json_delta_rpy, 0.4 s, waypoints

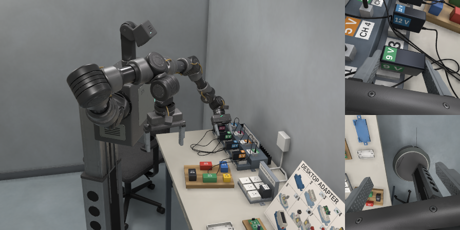R 330 -350 501, 0 0 -100, -77 -64 0, 110. L 382 569 83, 42 -70 -57, -86 -51 0, 69. Base. Camera 716 -1465 1179, -28 86 -43, 95 31 1

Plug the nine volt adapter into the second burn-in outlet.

{"right": {"position": {"x": 0.0, "y": 0.2, "z": -0.2}}, "left": {"position": {"x": -0.9, "y": 0.0, "z": 0.8}, "grip": 0.74}, "base": {"forward": 0.1, "left": 0.0, "turn_left": 0.0}}
